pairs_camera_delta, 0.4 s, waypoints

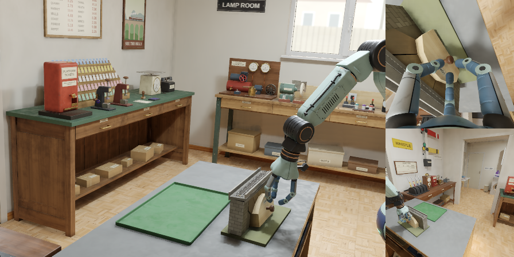R 278 235 1364, -23 92 31, 1 32 -95, 26, tips 0 -21 147, 18 11 147, -18 10 146. Base. Camera 615, 6 -97 -22

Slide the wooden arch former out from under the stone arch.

position x=-3 y=+17 z=+5 rotation rx=-0.4 ry=-0.1 rz=+0.3 grip=+1 thumb thumb_x=+0 thumb_y=-1 thumb_z=+0 index index_x=+0 index_y=+0 index_z=+0 middle middle_x=+0 middle_y=+0 middle_z=+0 | base forward=+0 left=+0 turn_left=+0.0
